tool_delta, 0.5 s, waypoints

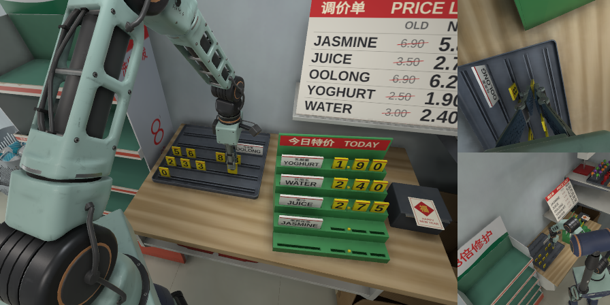R -20 585 578, 0 100 1, -24 1 -97, 5. Base. Camera 658, -4 68 73, 100 5 0

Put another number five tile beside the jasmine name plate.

R552550412500501498495
